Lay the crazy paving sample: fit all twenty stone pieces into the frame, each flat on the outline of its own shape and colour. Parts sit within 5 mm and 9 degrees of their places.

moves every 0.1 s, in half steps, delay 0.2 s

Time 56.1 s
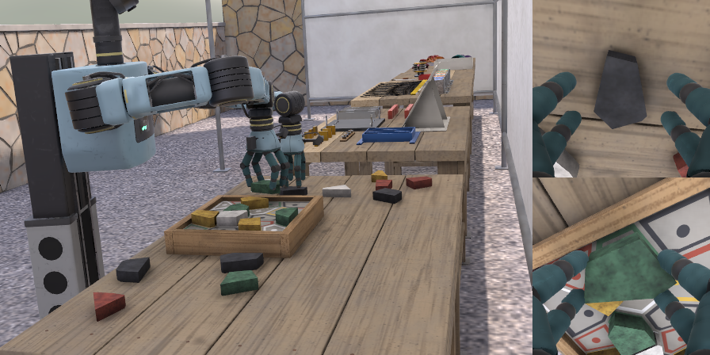C512 R496588662500600500574500433054t519467631i519536631m481537631r481461631e481518588 L516602721500600500480500402066t519541631i519459631m481459631r481542631e451536760

R497532499t500504499m500494499r500506500 Lt500495500i500505500m500505500r500496500
R497526497t500503499i500494499m500495499r500505500 Lt500495500i500505500m500505500r500496500
R497514497 Lt500495500i500505500m500505500r500495500
R499506496502500499500 Lt500495500i500505500m500505500r500495500
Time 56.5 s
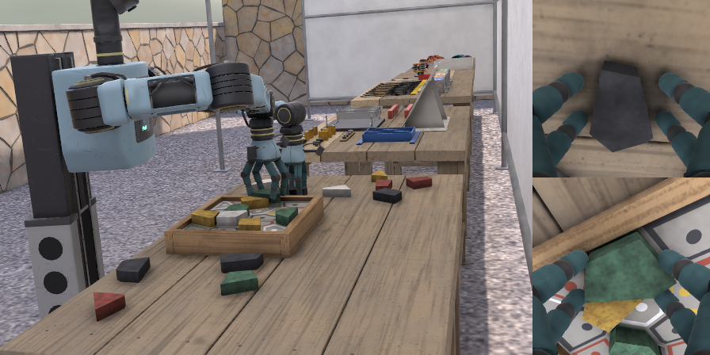C512 R496594662500600500573500432054t519466631i519537631m481537631r481461631e481521589 L517607721500600500477500403056t519536631i519464631m481464631r481538631e452538760

Ri500495499 Lt500495500i500505500m500505500r500495500
Lt500495500i500505500m500505500r500495500
R497498499m500496500 Lt500495500i500505500m500500499r500495500
Rt500503500r500505500 Lt500495500i500505500m500499500r500499500
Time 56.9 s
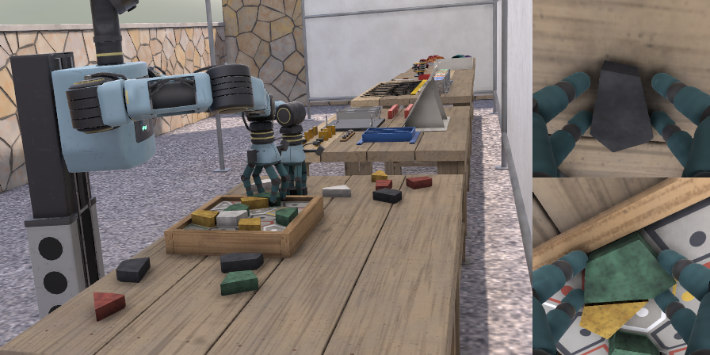C512 R496595662500600500573500432054t519466631i519537631m481537631r481460631e481521589 L517607721500600500477500403045t519530631i519469631m481468631r481534631e452538760

Ri500495500 Lt500495500i500505500
Lt500495500i500505500
Lt500495500i500505500
Lt500495500i500506500
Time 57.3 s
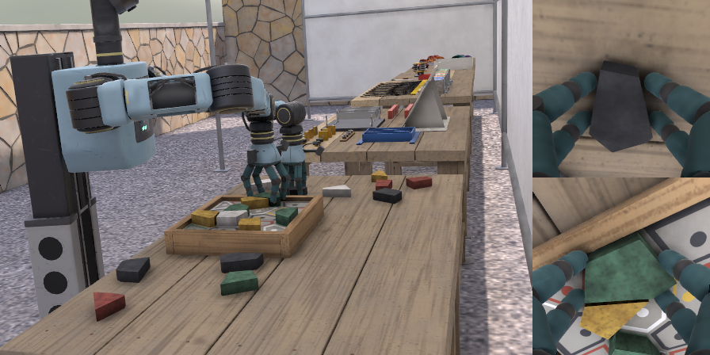C512 R496595662500600500573500432055t519466631i519537631m481537631r481460631e481521589 L517607721500600500477500403034t519524631i519474631m481466631r481533632e452538760

Lt500497500i500501500
Rt500502500i500497500m500497500r500503500 Lt500497499i500506498m500506499r500494499
R497496499t500501500i500499500m500499500r500501500 Lt500494498i500510497m500510499r500490498
R499484498t500498500i500502500m500502500r500498500 Li500511497r500490498
R499460496t500496500i500504500m500504500r500496500
R507444481t500489500i500508500m500508500r500492500 L497498499
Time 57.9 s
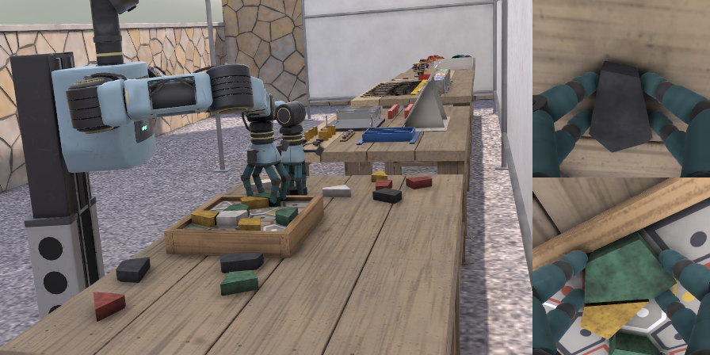C512 R496595662500600500573500432056t519466631i519538631m481538631r481460631e481521589 L517607721500600500478500403029t519521631i519476631m481468631r481531631e452538760

R525450446t500488500i500508500m500508500r500492500 Lt500494498m500509498
R542470409t500491500m500506500r500496500 Li500510497r500491498
R557484383500498500500 Lr500490498
R560492374t500499500
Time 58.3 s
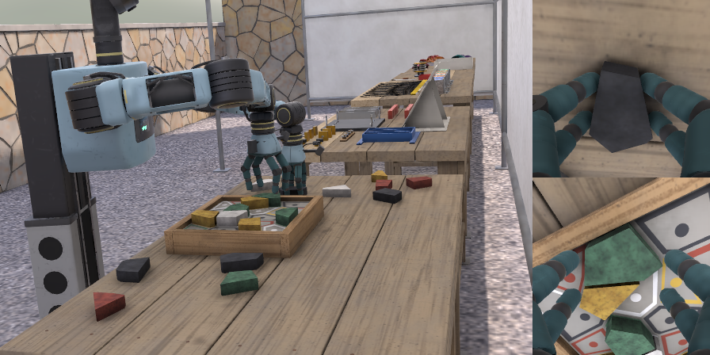C512 R498587658500600500573500432073t519455631i519544631m481545631r481453631e481517582 L517607722500600500477500403028t519521631i519477631m481468631r481531631e452538760

R562494371498496501500
R562496373 L497490499
R562496373498496501500e478498425 L497470499
R562496371e475498430 L497442497
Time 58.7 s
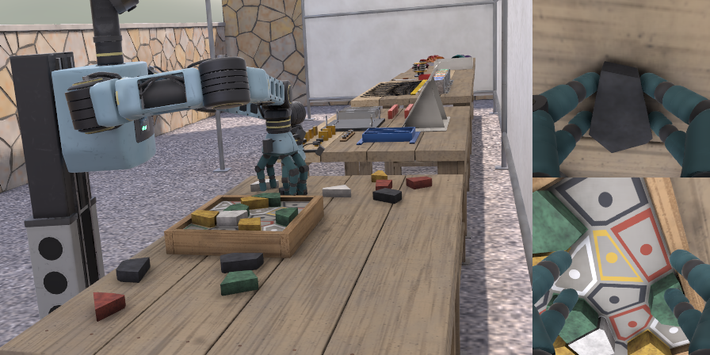C512 R509585637500600501574500433077t519453631i519546631m481546631r481453631e478517565 L517607721500600500477500403028t519521631i519477631m481468631r481531631e452538760

R562494371e472500433 L497412490
R562494371500498500500e473502442 L492396475500502500500
R562494371499496498500 L487396445501506502500
R560496374 L479414414501510502500
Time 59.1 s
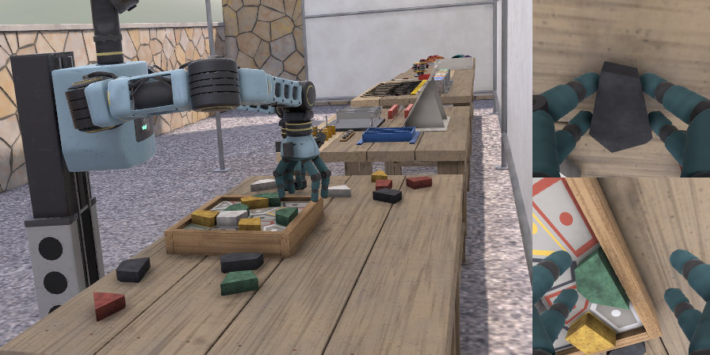C512 R520585616500600501576501434077t519453631i519546631m481547631r481453631e474517553 L516597721501600500477500403028t519521631i519477631m481468631r481531631e451534761

R559496376 L474444386501512502500
R556496386498498501500 L471470371500514500500
R547496403 L469488365500516500500e562512451
R534496428 L467496364500516500500e567508441
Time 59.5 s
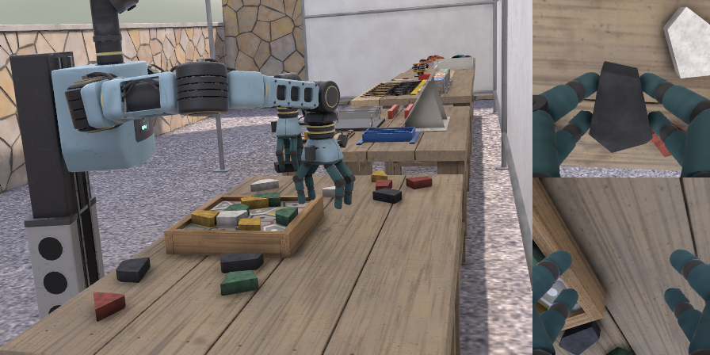C512 R530584595500600501577500436077t519453631i519546631m481547631r481453631e470518547 L513584707500600500472500404028t519521631i519477631m481468631r481531631e458534757

R518498458499498498500 L467498364500516500500
L467498364500516500500
L467498364498516501500
L467500364498514501500
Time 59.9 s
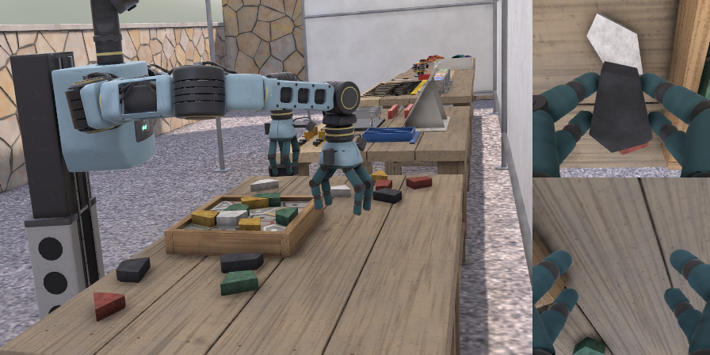C512 R536584583499600501577501437077t519453631i519546631m481547631r481453631e470519546 L508584684500600501464501407028t519521631i519477631m481468631r481531631e469536746

L467500364498514501500
L467500364498516501500
L467500364498516501500e546504387
L468502367497516499500e537498387
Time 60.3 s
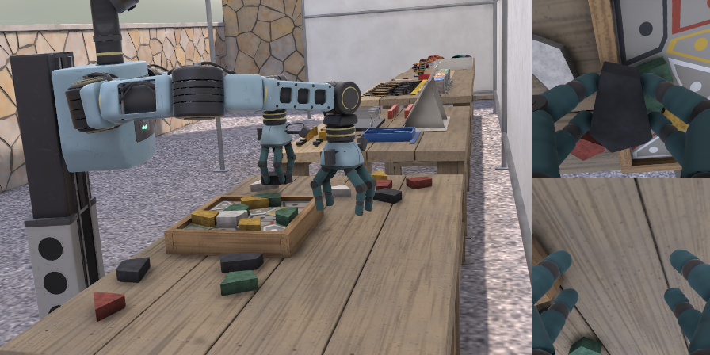C512 R536584583500600500578500437077t519453631i519546631m481547631r481453631e469519546 L503584661500600501456501410028t519521631i519477631m481468631r481531631e479538730

L470504373499514498500
L473508391499512498500
L479512416
L485514446
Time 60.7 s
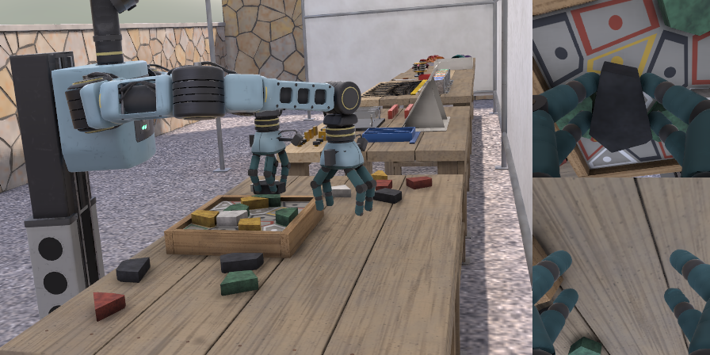C512 R536584583500600500578500437077t519453631i519546631m481547631r481453631e469519546 L498585638500600501448501415028t519521631i519477631m481468631r481531631e484538711

L492512475
hold
L498500501498500501500
hold
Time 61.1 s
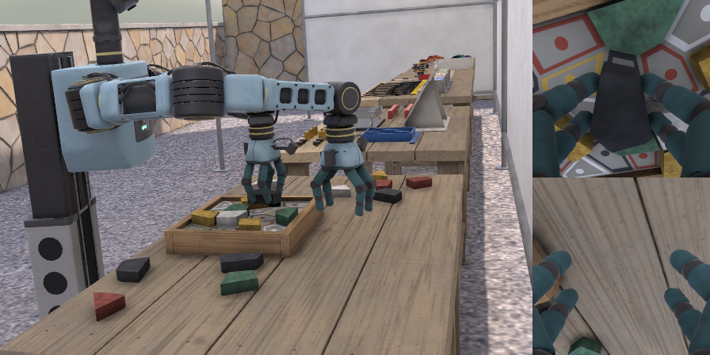C512 R536584583500600500578500437077t519453631i519546631m481547631r481453631e469519546 L496587629500600501446501416028t519521631i519477631m481468631r481531631e484539704

hold
hold
hold
R497498503 L499498504
R497496505
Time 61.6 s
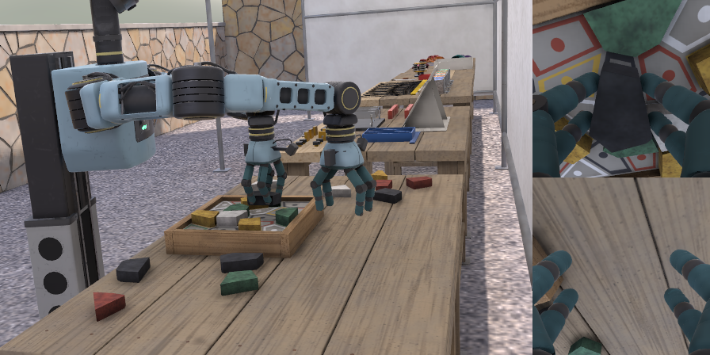C512 R536584583500600500578500437077t519453631i519546631m481547631r481453631e469519546 L496587629500600500446500416028t519521631i519477631m481468631r481531631e484540704

L497498505
hold
R497498503
hold
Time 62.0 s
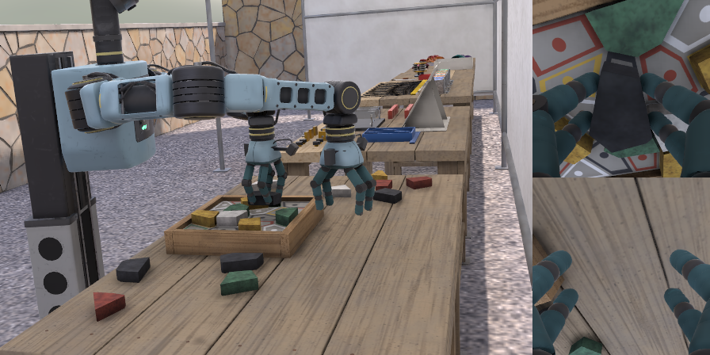C512 R536584583500600500578500437077t519453631i519546631m481547631r481453631e470518546 L496587630500600500446500416028t519521631i519477631m481468631r481531631e484540705

hold
L498508501
L500520500t500495498m500508499r500492499
L500534500i500509498
L498538501t500496499i500508498m500507499r500493499
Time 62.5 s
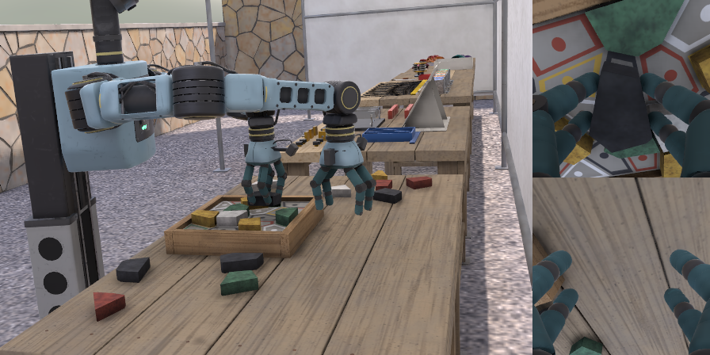C512 R536584583500600500578500437077t519453631i519546631m481547631r481453631e470518546 L496589629500600500446500416028t519521631i519477631m481468631r481531631e484540705

L498536501
L496528501m500506499r500493499
L498516501i500507498r500494499
hold
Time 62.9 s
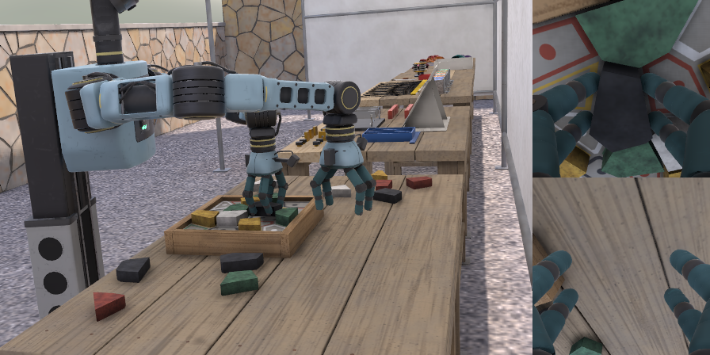C512 R536584583500600500578500437077t519453631i519546631m481547631r481453631e470518546 L496595629500600500446500416029t519522631i519477631m481468631r481531631e484543704

L499500503
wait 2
Lt500498500i500504499m500503500r500497500
L499492503t500501500i500500501m500501500r500500501
L497474503t500502500i500498500m500498500r500502500
L496452501t500504500i500496500m500496500r500504500
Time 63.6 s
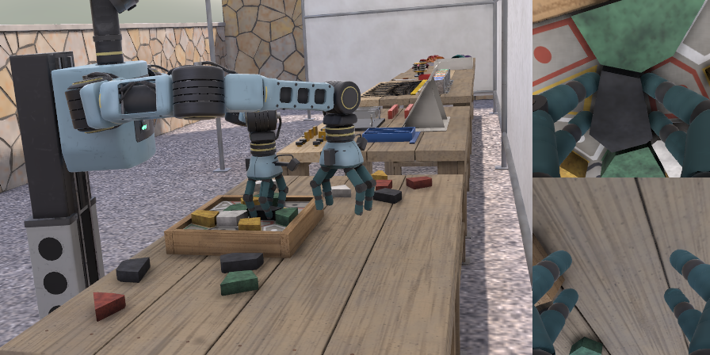C512 R536584583500600500578500437077t519453631i519546631m481547631r481453631e470518546 L496596629500600500446500416029t519522631i519477631m481468631r481532631e483544704

L496436501t500514500i500487499m500489500r500510499
L498432501t500521500i500480500m500483500r500516500
L499450503m500489500r500511500
Lm500496500r500505500
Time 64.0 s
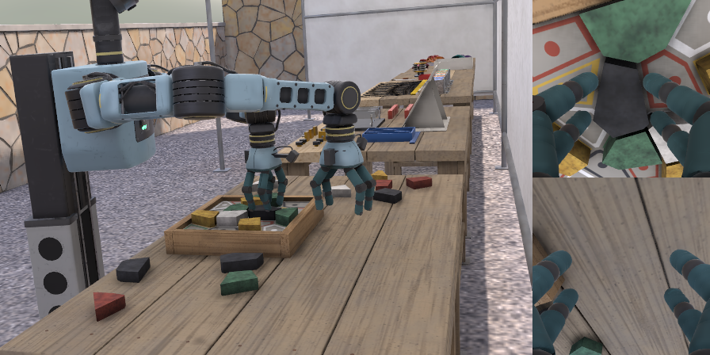C512 R536584583500600500578500437077t519453631i519546631m481547631r481453631e470518546 L496589629500600500446500416045t519531631i519470631m481462631r481538631e484540704

hold
hold
hold
B500501497
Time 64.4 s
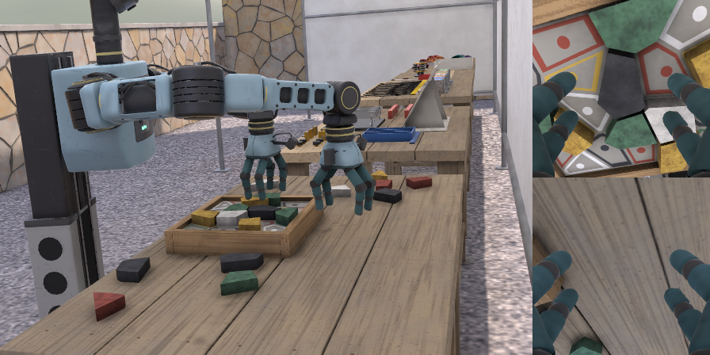C512 R536584583500600500578500437077t519453631i519546631m481547631r481453631e470518546 L496584629500600500446500416073t519545631i519455631m481454631r481545631e485539704

B500505490
B500511479
B499518467
B499523456
B500528446
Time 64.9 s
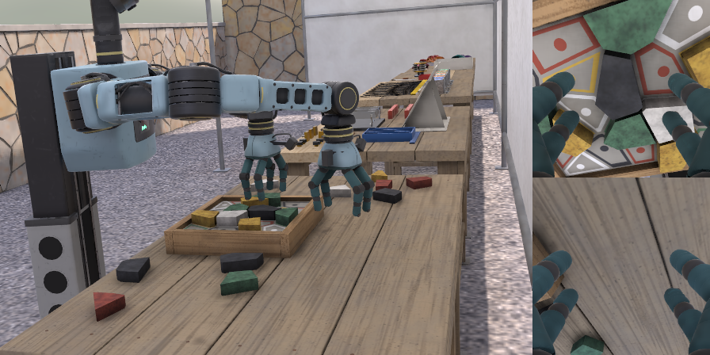C512 R534584580500600501575500434077t519453631i519546631m481547631r481453631e464518546 L496584628500600500442500418073t519545631i519455631m481455631r481545631e488539703

B500532437
B500535430
B500538425
B501540422
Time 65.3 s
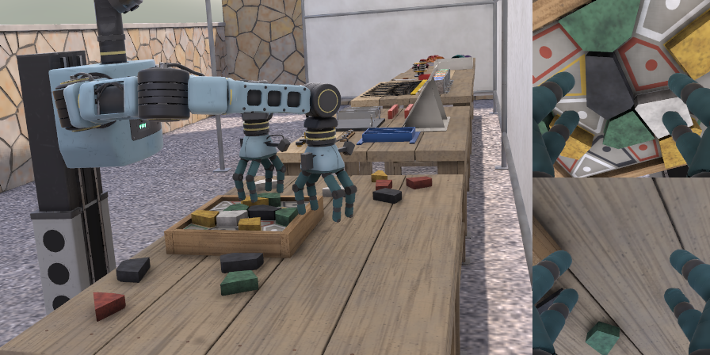C512 R522584571500600500563500422077t519453631i519546631m481547631r481453631e447518549 L492584624500600500430500429073t519545631i519455631m481455631r481545631e498539699

L499498503 B501541419
B501541419
B500541420
B500539423
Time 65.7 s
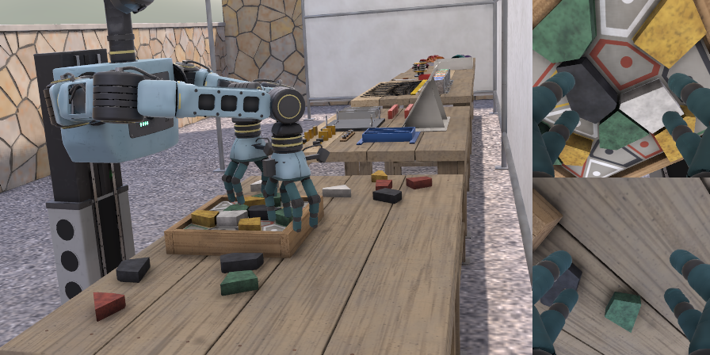C512 R504584561500600500543500410077t519453631i519546631m481547631r481453631e425518557 L487584620500600500415500447073t519545631i519455631m481455631r481545631e510539691

B500537428
B501534434
B500530442
B500524451
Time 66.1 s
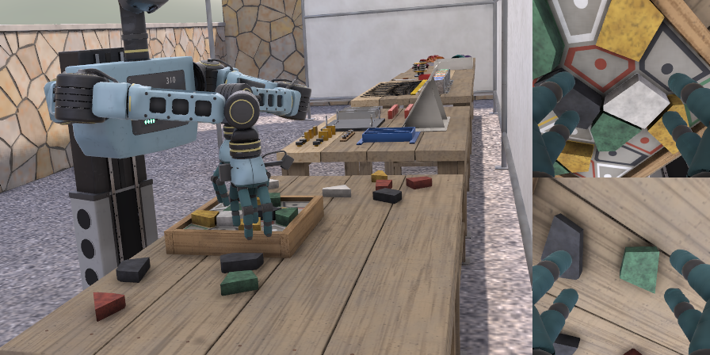C512 R484584556500600500523500403077t519453631i519546631m481547631r481453631e407518569 L481584617500600500406500467073t519545631i519455631m481455631r481545631e519539682

B499519461
B500514472
B500508484
hold
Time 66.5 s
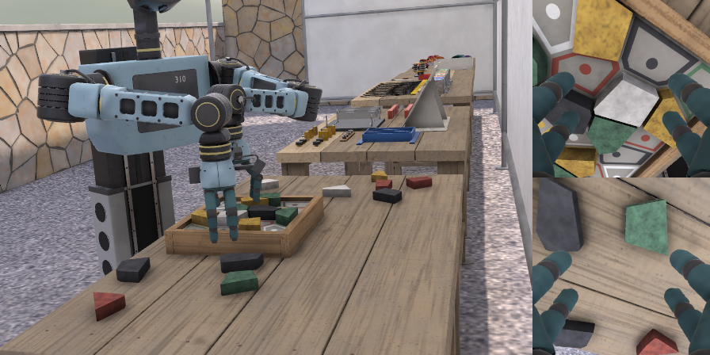C512 R473584555500600500509500400077t519453631i519546631m481547631r481453631e399518577 L477584616500600500402500480073t519545631i519455631m481455631r481545631e523539676

hold
hold
R499498503
hold
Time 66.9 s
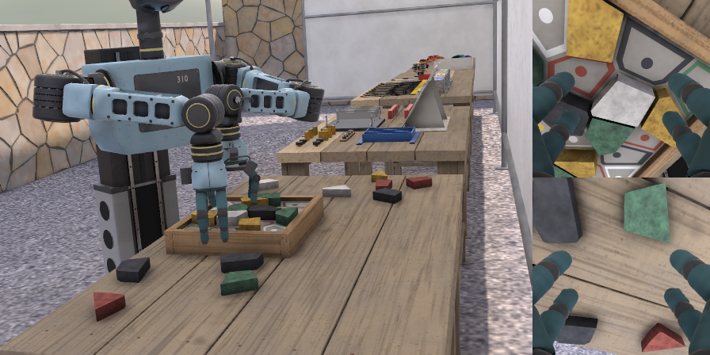C512 R471584555500600500507500400077t519453631i519546631m481547631r481453631e398518577 L477584615500600500402500482073t519545631i519455631m481455631r481545631e523539675

hold
hold
hold
L523500520500496500500
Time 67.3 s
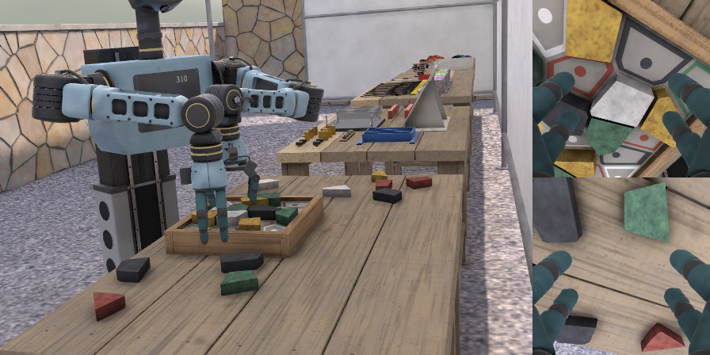C512 R471584555500600500508500400077t519453631i519546631m481547631r481453631e398518577 L477584615500600500402500482073t519545631i519455631m481455631r481545631e523539675

L549500541500492500500
L580500565500488500500
L597502578500486500500
L607502585500484500500
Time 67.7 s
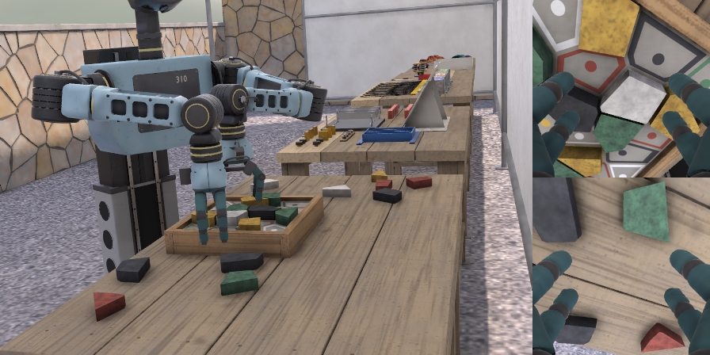C512 R471584555500600500507500400077t519453631i519546631m481547631r481453631e398518577 L483584620500600500402500478073t519545631i519455631m481455631r481545631e528540681

L612502588500482500500e558496616
L613502590502482499500e552488624
L613502590502482499500
L613502590502482499500
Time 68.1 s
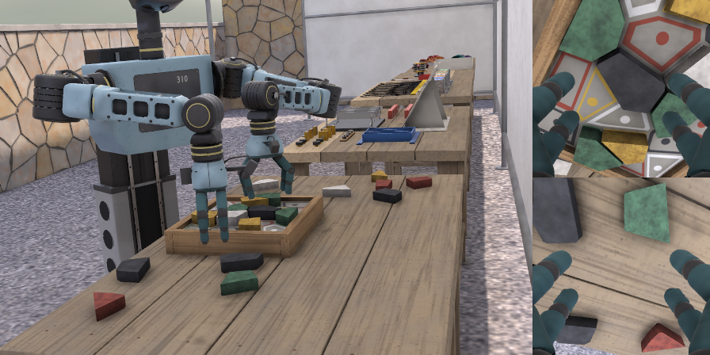C512 R471584555500600500507500400077t519453631i519546631m481547631r481453631e398518577 L502585634500600499405499469073t519545631i519455631m481455631r481545631e539540701

L613502590502482499500
L613502590502482499500
L615502589502482499500
L613502590502482499500
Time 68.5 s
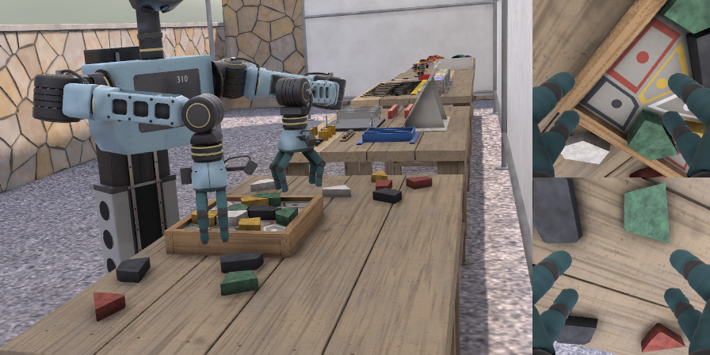C512 R471584555500600500507500400077t519453631i519546631m481547631r481453631e398518577 L521585649499600500409499459073t519545631i519455631m481455631r481545631e543537722

L613502590501482497500
L612504588501482497500
L612506588501482497500
L610508589500482500500
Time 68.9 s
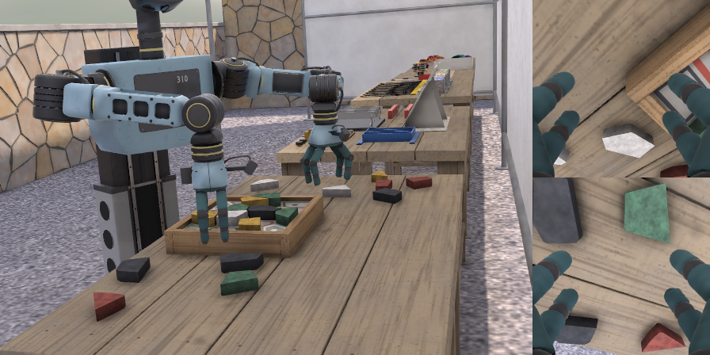C512 R471584555500600500507500400077t519453631i519546631m481547631r481453631e398519577 L540586664500600500414500450073t519545631i519455631m481455631r481545631e541533740

L610510589500482500500
L610514589499482498500
L610518587501482497500
L604526582501482497500
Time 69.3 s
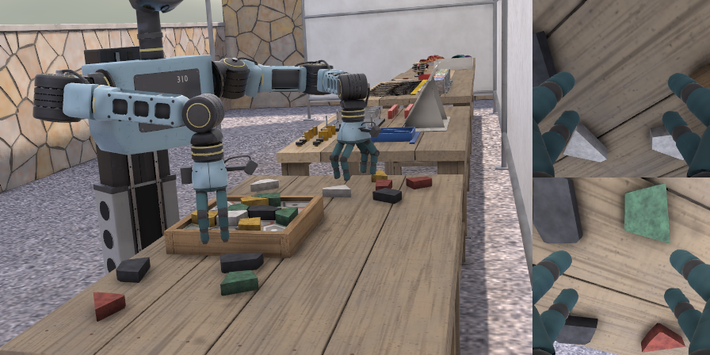C512 R471584555500600500507500400077t519453631i519546631m481547631r481453631e398519577 L559588678499600500419499441073t519545631i519455631m481455631r481545631e537530752

L595536574501484497500
L570550555501488497500
L540554533
L515542514
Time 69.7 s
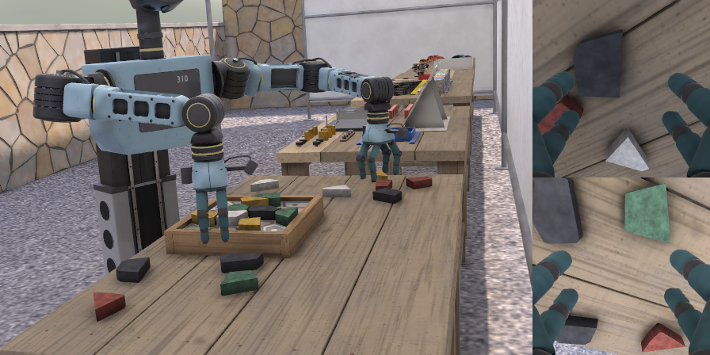C512 R471584555500600500507500400077t519453631i519546631m481547631r481453631e398519577 L576593691499600500425499433073t519545631i519455631m481455631r481545631e536529756

hold
L498506501
hold
hold
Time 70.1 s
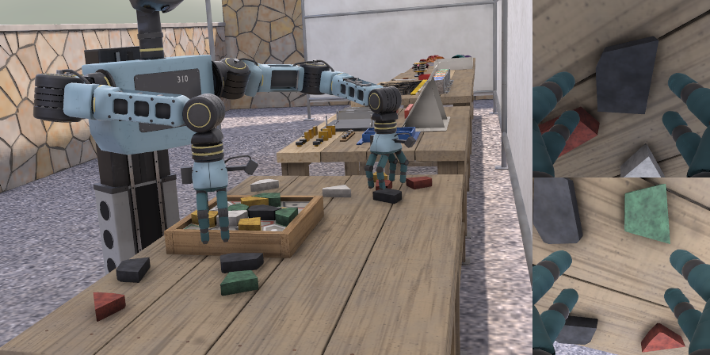C512 R471584555500600500507500400077t519453631i519546631m481547631r481453631e398519577 L578599693500600500426500433073t519545631i519455631m481455631r481545631e536530755

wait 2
L495498497
hold
L495498497
hold
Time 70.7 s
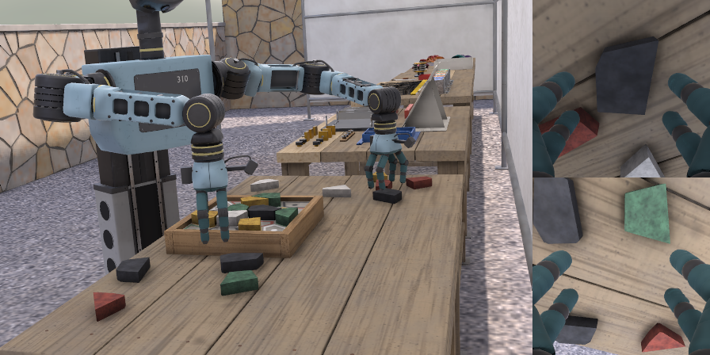C512 R471584555500600500507500400077t519453631i519546631m481547631r481453631e398519577 L578599693500600500426500433073t519545631i519455631m481455631r481545631e536530755

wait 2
R512518492 L496520501t500495500i500504500m500505500r500496500
R527538481500502500500 L496542501498502501500
R540554475 L498544501t500495500r500496500
R543558471 L500530500t500495500i500504500m500505500r500496500
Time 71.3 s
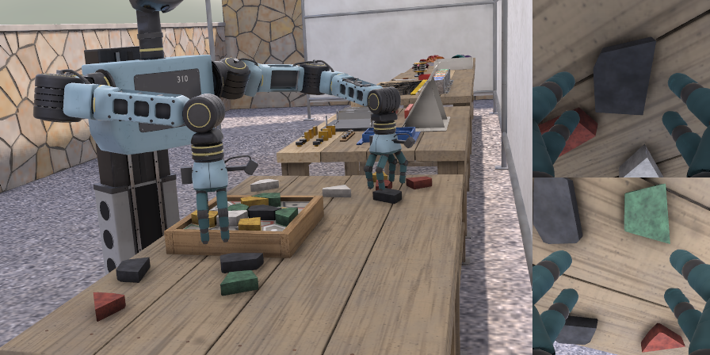C512 R472585554500600500507500400077t519453631i519546631m481547631r481453631e401520578 L578600693500600500426500433070t519543631i519456631m481456631r481544631e536530755

R544558473 L497512499500502500500t500495500i500504500m500505500r500496500
R540554475497502499500 Lt500495500i500504500m500505500r500496500
R526538483 Lt500495500i500504500m500505500r500496500
Lt500495500i500505500m500505500r500495500
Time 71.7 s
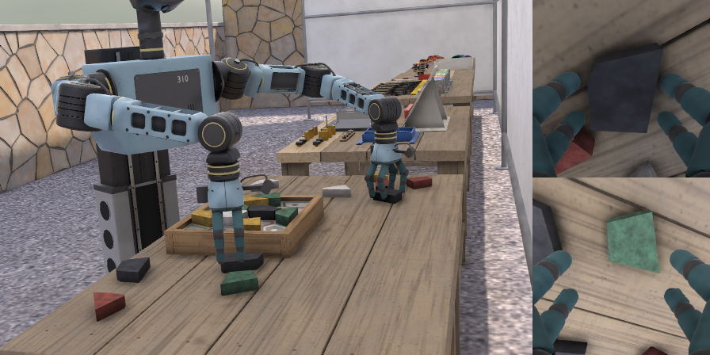C512 R480595550500600501507501400077t519453631i519546631m481547631r481453631e413526581 L578606692500600500425500434059t519537631i519461631m481462631r481540631e536531754

R501506497 Lt500495500i500505500m500505500r500495500
Lt500499500i500505500m500505500r500495500
Lt500501500i500505500m500500499r500495500
Lt500501500i500500499m500499500r500495500
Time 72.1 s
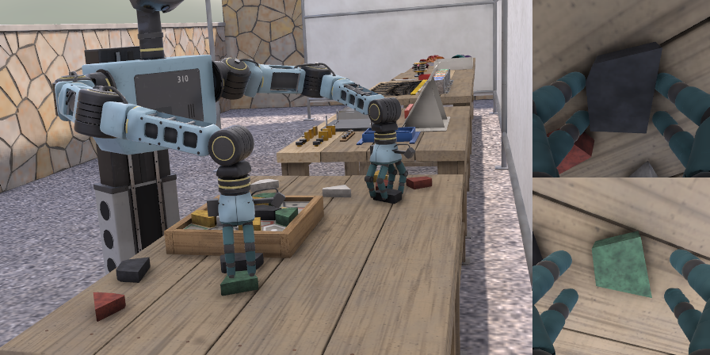C512 R483599548500600500506500400077t519453631i519546631m481547631r481453631e416528583 L578606692500600500425500434051t519532631i519465632m481466631r481535631e536531754

L498498501m500499500r500495500
Lt500498500i500503499m500503500r500497499
Lt500494499i500510499m500509499r500492498
L498494501t500493498i500513498m500512498r500490497
